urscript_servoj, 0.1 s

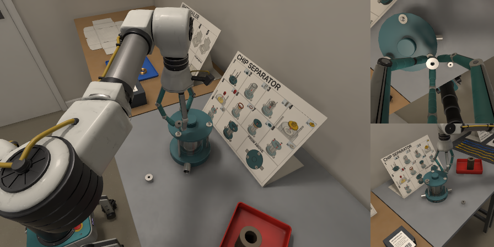R joints 100 45 -87 101 98 -98 -147, 597 -213 211, 0 0 -100, -91 -42 0, 22, tips 0 -17 198, 16 9 199, -14 9 199. Torso joints 373. Base. Camera 421 -658 705, 28 64 -72, 91 -41 -1
servoj([1.7530, 0.7814, -1.5124, 1.7698, 1.7049, -1.7166, -2.5692])
rq_move(223)
set_thumb([0.000, -0.017, 0.198])
set_index([0.016, 0.009, 0.199])
set_middle([-0.014, 0.009, 0.199])
set_torso([0.373])
set_base([0.000, 0.000, 0.0000])

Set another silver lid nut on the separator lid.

servoj([1.7572, 0.7684, -1.5090, 1.7731, 1.7104, -1.7164, -2.7377])
rq_move(245)
set_thumb([0.000, -0.002, 0.193])
set_index([-0.007, -0.006, 0.190])
set_middle([0.007, -0.004, 0.190])
set_torso([0.371])
set_base([0.000, 0.000, -0.0001])
